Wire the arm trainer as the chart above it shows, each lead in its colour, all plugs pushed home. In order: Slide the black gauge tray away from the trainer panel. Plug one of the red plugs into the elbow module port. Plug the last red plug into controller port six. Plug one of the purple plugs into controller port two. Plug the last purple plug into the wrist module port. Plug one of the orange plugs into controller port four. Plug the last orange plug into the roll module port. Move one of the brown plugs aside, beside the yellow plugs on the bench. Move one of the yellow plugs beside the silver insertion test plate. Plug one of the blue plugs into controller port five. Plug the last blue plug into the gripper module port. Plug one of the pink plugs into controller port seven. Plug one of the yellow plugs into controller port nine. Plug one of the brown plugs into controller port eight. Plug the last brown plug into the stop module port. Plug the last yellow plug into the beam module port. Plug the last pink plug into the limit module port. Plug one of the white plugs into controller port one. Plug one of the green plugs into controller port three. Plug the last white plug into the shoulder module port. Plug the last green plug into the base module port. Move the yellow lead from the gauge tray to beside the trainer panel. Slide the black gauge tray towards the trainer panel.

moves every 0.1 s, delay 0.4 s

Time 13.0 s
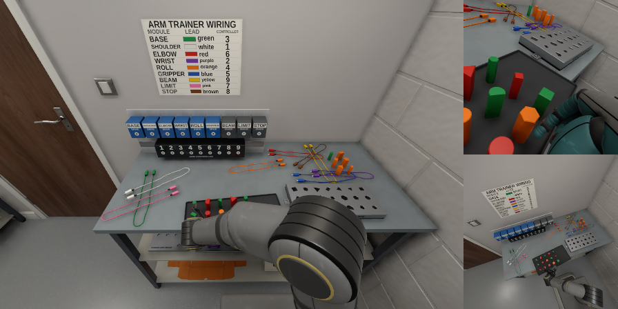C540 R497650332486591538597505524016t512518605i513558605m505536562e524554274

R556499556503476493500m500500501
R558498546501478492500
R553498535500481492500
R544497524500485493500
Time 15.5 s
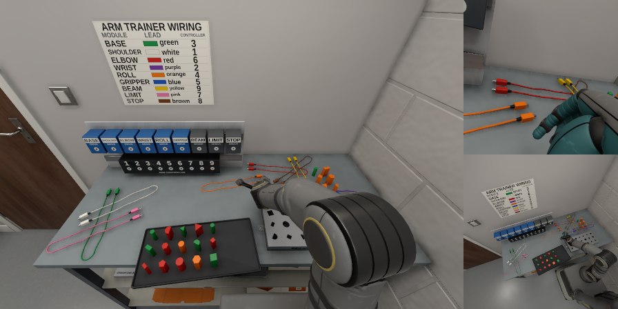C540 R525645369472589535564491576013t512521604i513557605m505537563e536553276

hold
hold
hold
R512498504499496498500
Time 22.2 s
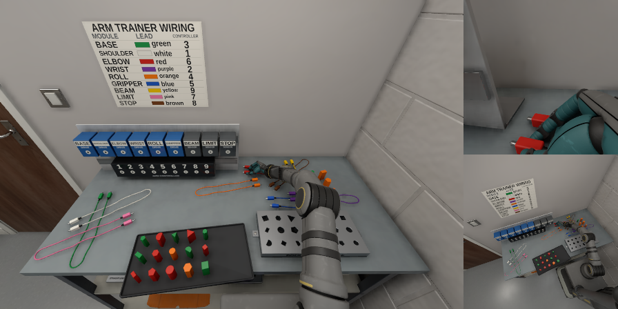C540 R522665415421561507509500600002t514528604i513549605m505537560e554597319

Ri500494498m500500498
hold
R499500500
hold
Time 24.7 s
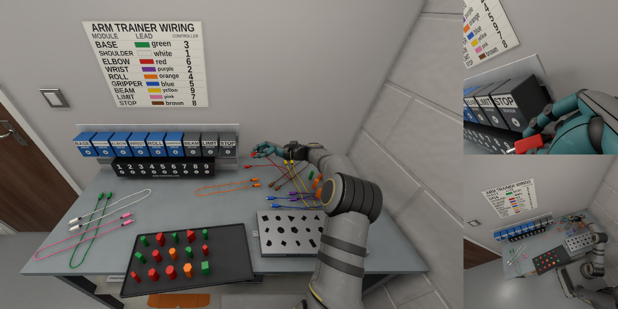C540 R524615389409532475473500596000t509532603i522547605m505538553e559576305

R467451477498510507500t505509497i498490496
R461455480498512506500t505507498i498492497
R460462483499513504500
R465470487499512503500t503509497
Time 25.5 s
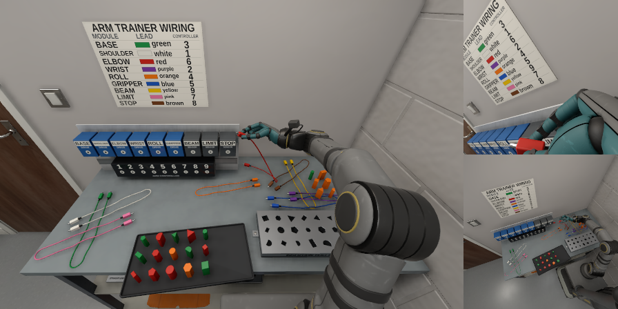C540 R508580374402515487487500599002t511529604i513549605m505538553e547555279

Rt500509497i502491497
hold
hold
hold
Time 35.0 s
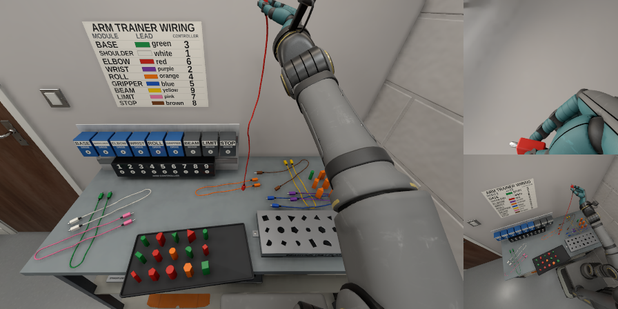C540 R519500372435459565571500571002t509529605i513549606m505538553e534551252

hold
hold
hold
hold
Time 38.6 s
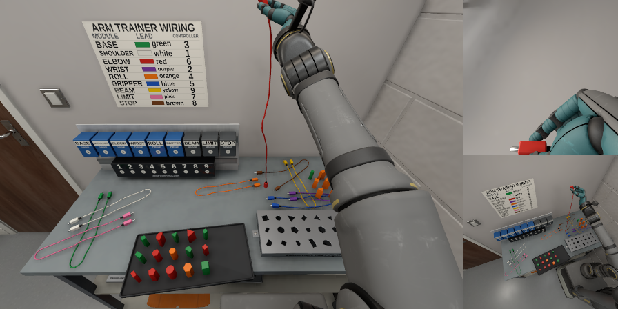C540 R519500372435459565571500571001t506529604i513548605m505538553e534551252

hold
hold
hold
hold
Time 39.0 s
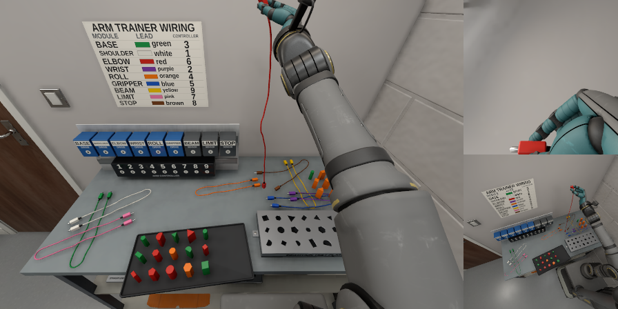C540 R519500372435459565571500571001t506529604i513548606m505538553e534551252

hold
Rt506513496
hold
hold
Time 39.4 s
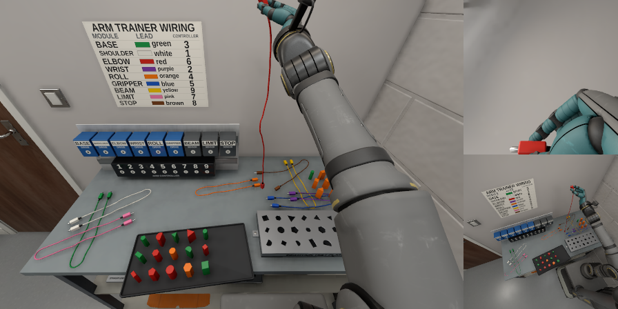C540 R519500372435459565571500571001t506529604i513548606m505538553e534551252

hold
hold
hold
hold
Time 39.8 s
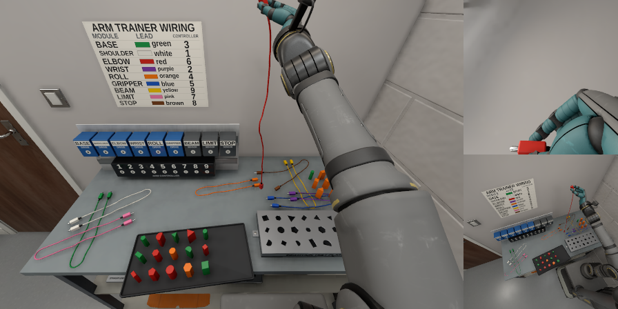C540 R519500372435459565571500571001t507529604i513548606m505538553e534551252

hold
hold
hold
hold
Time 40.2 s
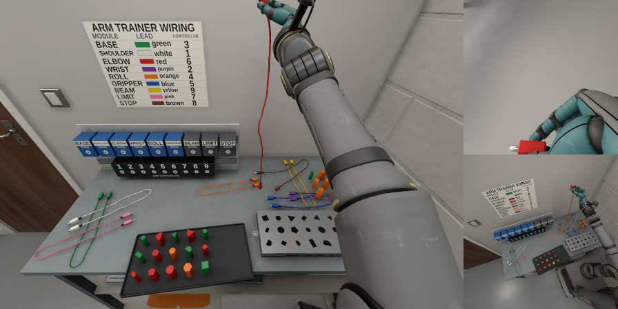C540 R519500372435459565571500571001t507529604i513548606m505538553e534551252

hold
hold
hold
hold
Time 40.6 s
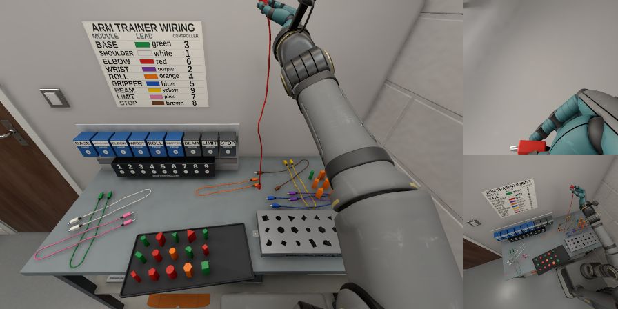C540 R519500372435459565571500571001t507529604i513548606m505538553e534551252

hold
hold
hold
hold
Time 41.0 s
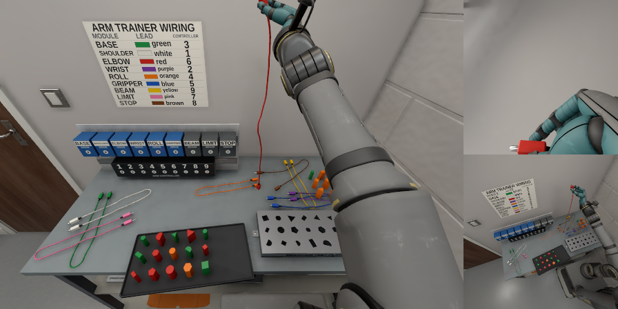C540 R519500372435459565571500571001t507529604i513548606m505538553e534551252

hold
hold
hold
hold
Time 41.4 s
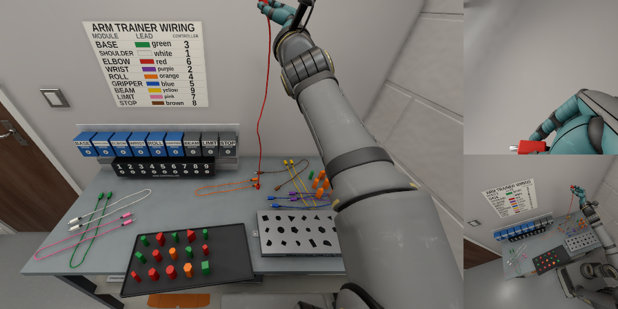C540 R519500372435459565571500571001t507529604i513548606m505538553e534551252

hold
hold
hold
hold
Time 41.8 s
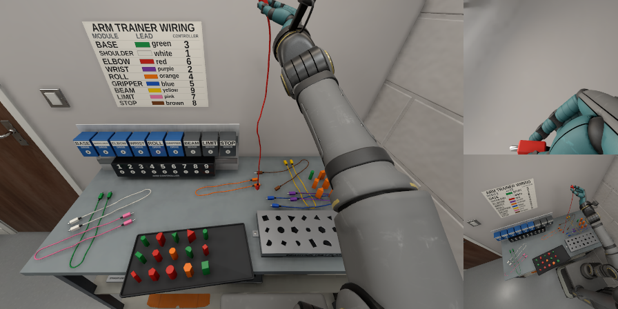C540 R519500372435459565571500571001t507529604i513548606m505538553e534551252

hold
hold
hold
hold
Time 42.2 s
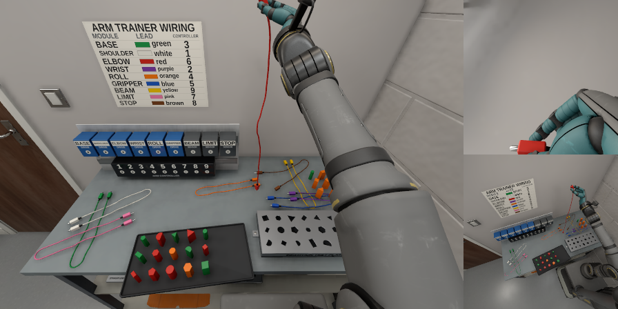C540 R519500372435459565571500571001t507529604i513548606m505538553e534551252

hold
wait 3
R496510501499498499500
R492518501498496498500
R490521502497492496500e511499497
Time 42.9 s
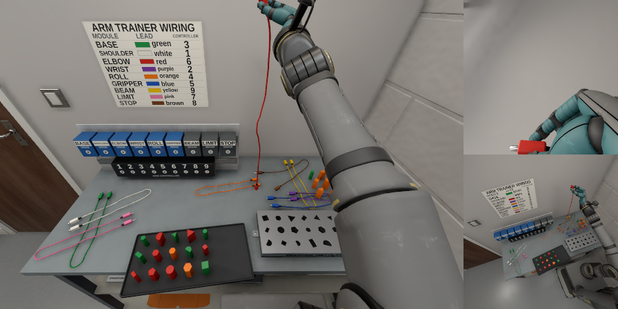C540 R519500372435459565571500571001t507529604i513548606m505538553e534551252

R490517503496489495500e520499502
R492514505495486493500
R492513507494484492500
R491515508493483490500
R489518507492483488500
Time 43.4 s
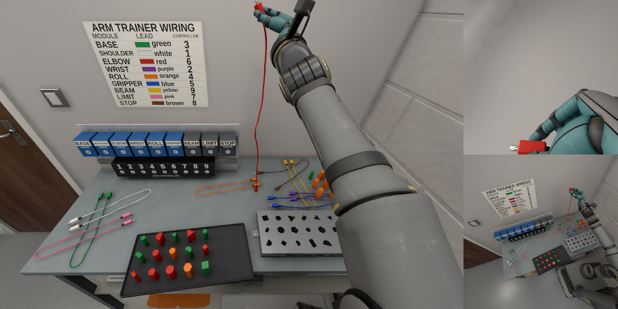C540 R516505372431462562567500574001t507529604i513548606m505538553e537551251

R487521506492483487500
R484527503492484485500
R480535500492485485500t504514496
R476543496493487484500
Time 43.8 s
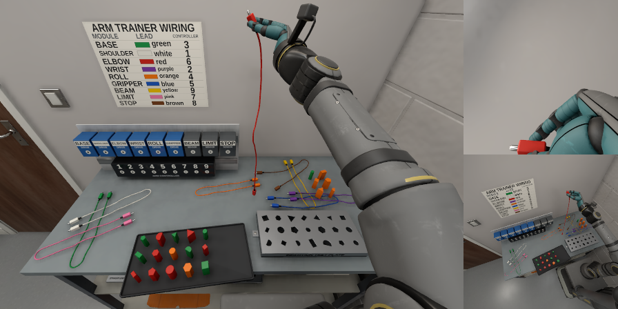C540 R513510374418473551553499585001t507529604i513548606m505538553e542551255

R473549492494489484500t505517495i503485494
R471553490495491484500t505519493i503482492
R470554489496492484500t505521491i503479490
R470555491496493484500t506523490i501478489
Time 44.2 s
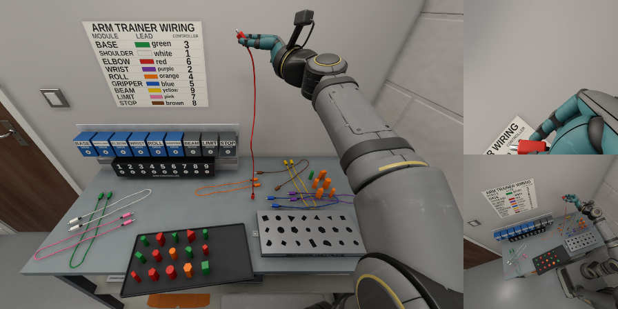C540 R507520374408491537537500593001t507529604i513549606m505538553e541550258

R470555493496492484500t510523489i500477488
R470555496496491484500t513522490i502477487
R469555498496490483500t516522491i503479489
R469554500497490482500t517515495i502487494
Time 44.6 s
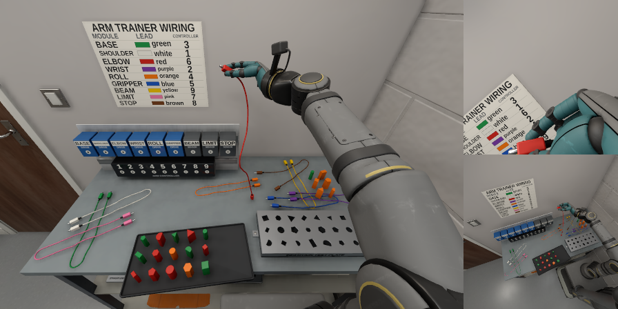C540 R497537370404509527527500596000t503533602i518546605m505538553e542551256

R471551500497491483500t514510499i501491497
R476543501498492486500
R482533501499494489500i498490496
R490519501
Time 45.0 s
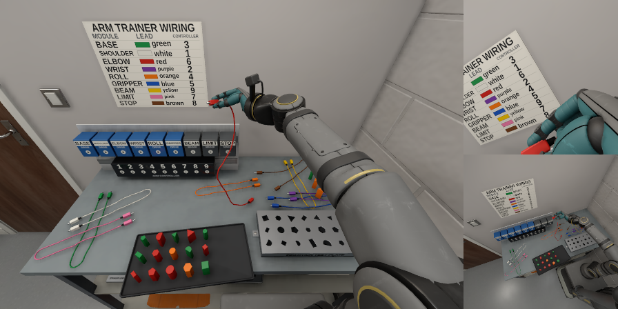C540 R487556369405528517518500598000t499533601i515544604m505538553e540550258

hold
Rt506515495
hold
Rt503515495
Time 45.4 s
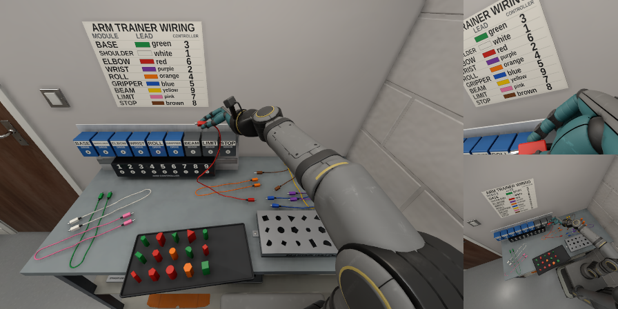C540 R479570368410543508509500600000t505529604i514547606m505538553e538551263

hold
hold
hold
Rt504514496i502487495
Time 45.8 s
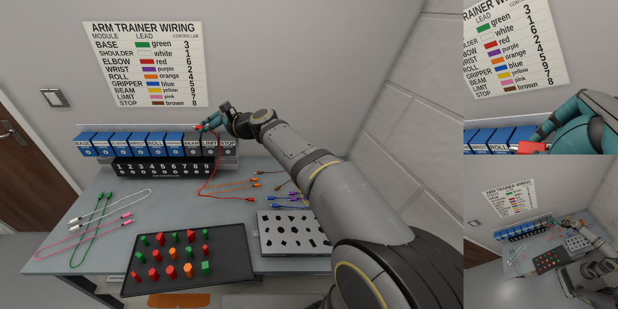C540 R478572368411544508508499600001t506529604i513547606m505538553e538551263

R501499501
hold
hold
hold
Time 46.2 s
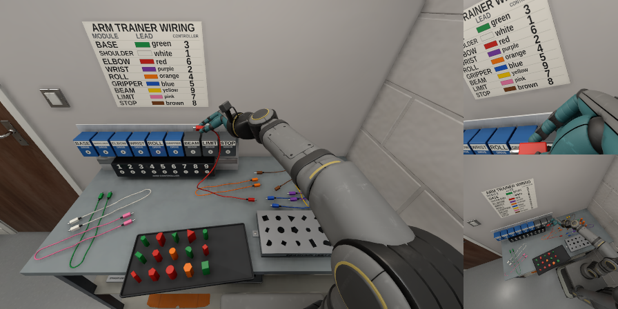C540 R478572368411544508508499600000t504530604i513547606m505538553e538551263

hold
hold
hold
hold
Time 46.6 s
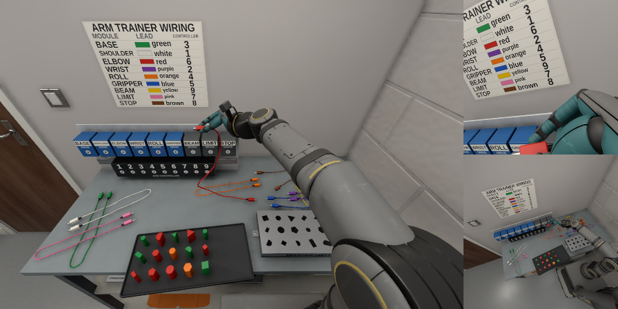C540 R478571369411544508508499600000t502530603i514546605m505538553e538551263

B500508500
B500522500
B500539500
B500551500
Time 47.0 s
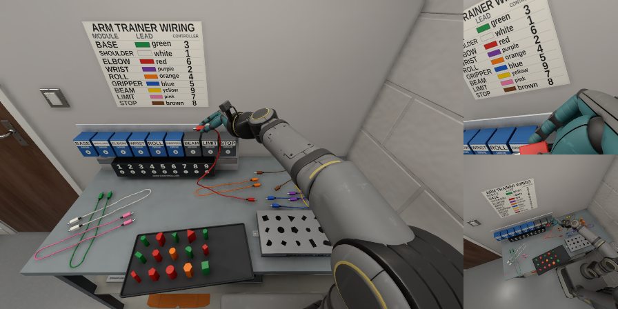C540 R478571369411544508508499600000t501530603i514546605m505538553e538551263

B500557500
B499555500
B499546500
B500531500
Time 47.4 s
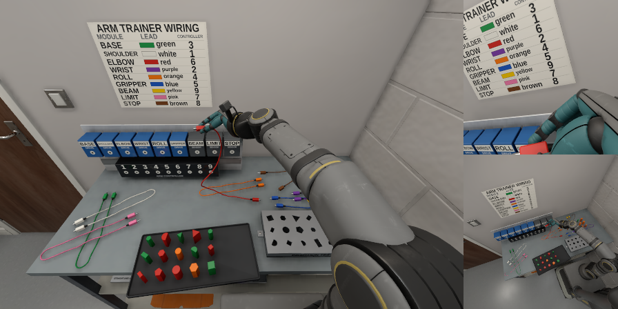C540 R478571369410544508508500600000t501530603i514546605m505538553e535551263

hold
B500503500
B500500500
B500502500
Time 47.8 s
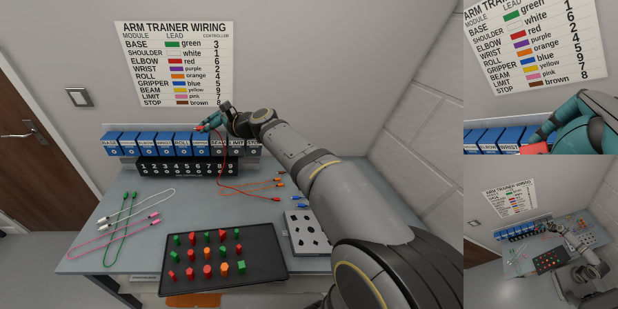C540 R478571369411544508508499600000t501530603i514546605m505538553e538551263

B500504500
B500505500
R501500500 B500506500
B500507500
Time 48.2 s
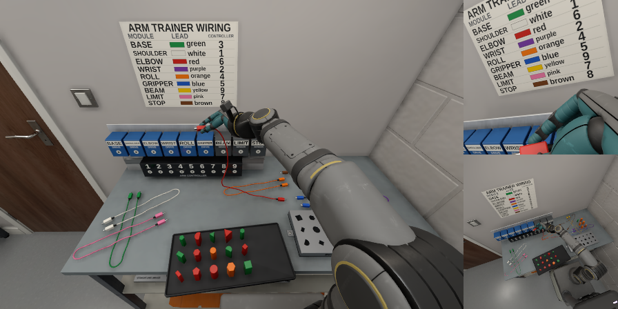C540 R479571369410544508508499600000t501530603i514546605m505538553e538551263

B500508500
B500508500
B500509500
B500510500
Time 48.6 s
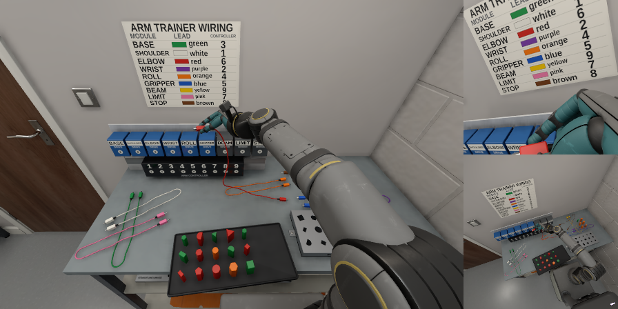C540 R478571369411544508508499600000t501530603i514546605m505538553e538551263

B500511500
B500511500
B500511500
B500511500
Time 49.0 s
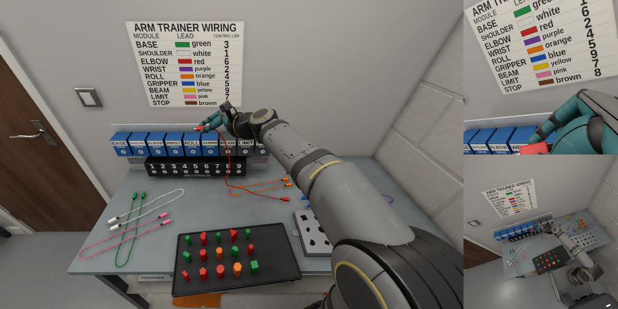C540 R478571369411544508508499600000t501530603i514546605m505538553e538551263

B500512499
B500512499
B500512500
B500511501
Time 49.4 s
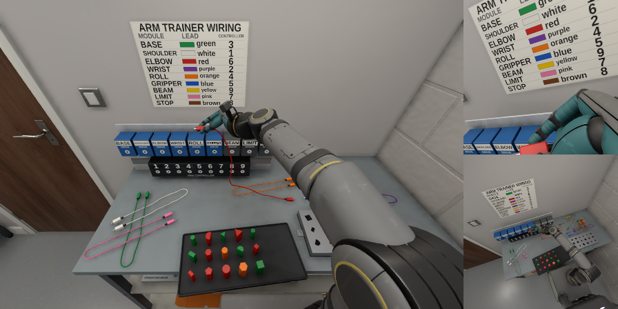C540 R478571369411544508508499600000t501530603i514546605m505538553e538551263

B500511500
B499510500
B499510500
B500509500
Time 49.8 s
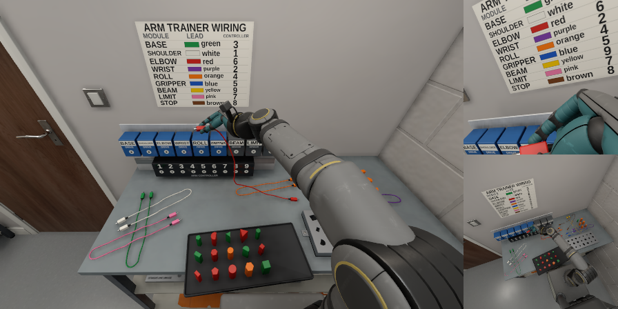C540 R478571369411544508508499600000t501530603i514546605m505538553e538551263

B500509500
B500508500
B500507500
B500505500
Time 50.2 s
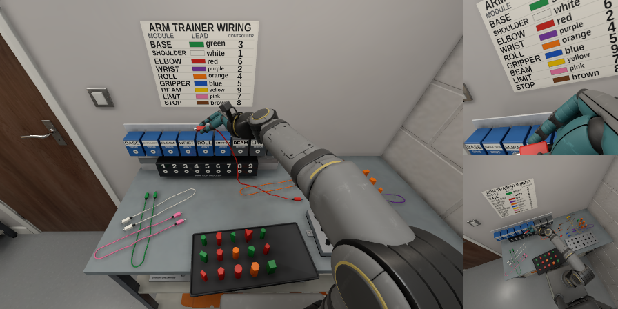C540 R478571369411544508508499600000t501530603i514546605m505538553e538551263

B500505500
B500504500
hold
B500501500
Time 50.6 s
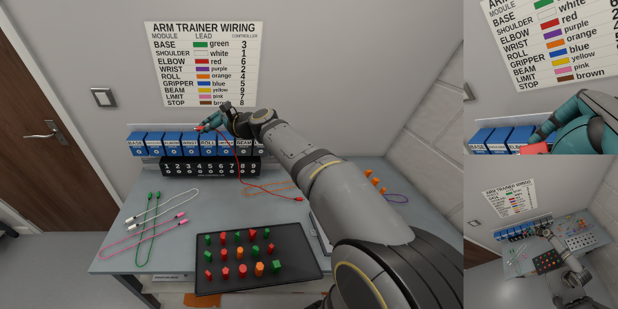C540 R478571369411544508508499600000t501530603i514546605m505538553e538551263

hold
hold
B500501500
hold
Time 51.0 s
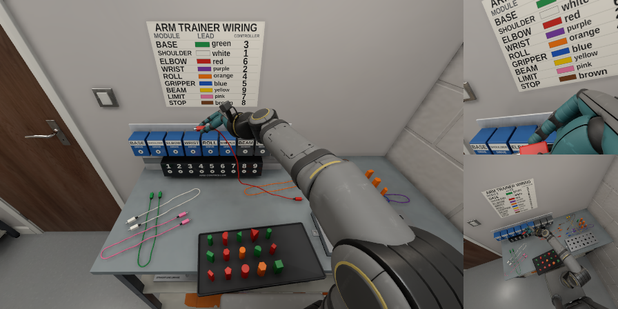C540 R478572368411544508508499600000t501530603i514546605m505538553e539551263

B500502500
hold
B500502500
B500503500
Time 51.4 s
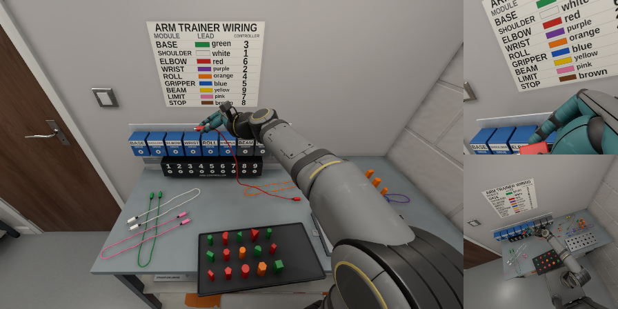C540 R478571369411544508508499600000t501530603i514546605m505538553e538551263

B500503500
B500503500
B500503500
B500504500
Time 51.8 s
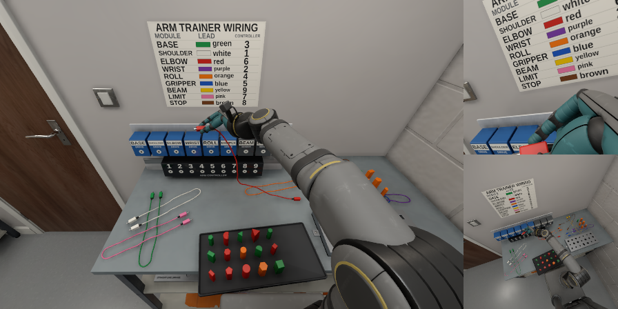C540 R478571368411544508508499600000t501530603i514546605m505538553e538551263

B500505500
B500505500
B500505500
B500505500
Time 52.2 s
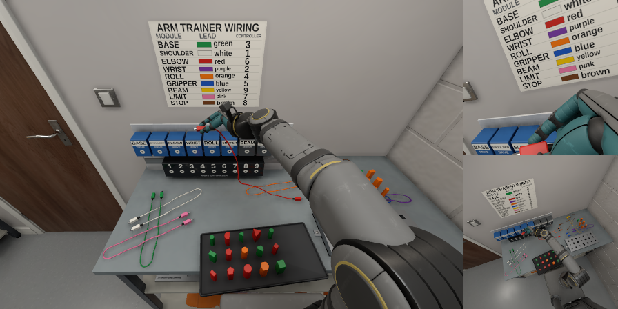C540 R478571369411544508508499600000t501530603i514546605m505538553e538551263

B500505500
B500505500
B500505500
B500506500
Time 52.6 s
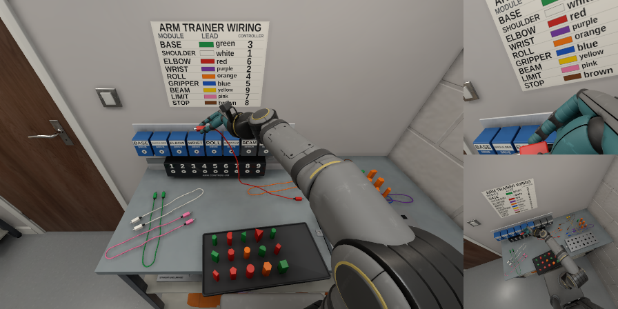C540 R478571369411544508508499600000t501530603i514546605m505538553e538551263

B500506500
B500506500
B500506500
B500506500
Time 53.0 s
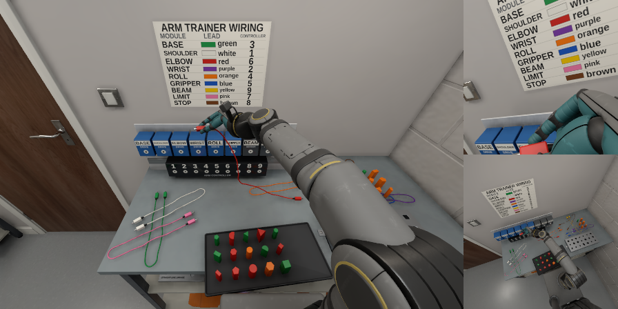C540 R478571369411544508508499600000t501530603i514546605m505538553e538551263

B500506500
B500506500
B500506500
B500505500
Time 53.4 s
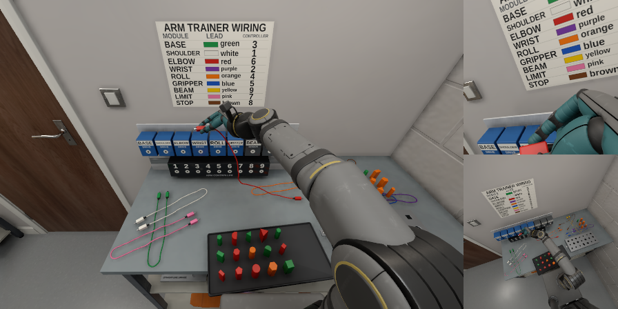C540 R478571369411544508508499600000t501530603i514546605m505538553e538551263

B500505500
B500505500
B500506500
B500505500
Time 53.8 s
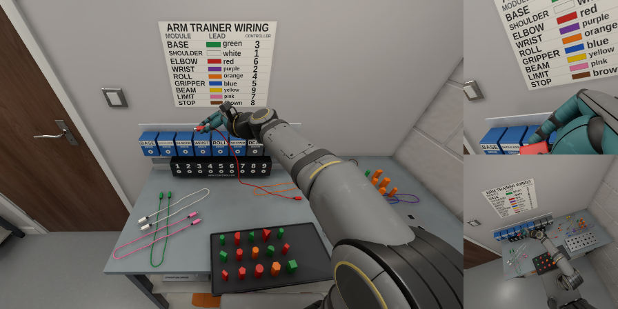C540 R478571369411544508508499600000t501530603i514546605m505538553e538551263

B500505500
B500505500
B500505500
B500504500
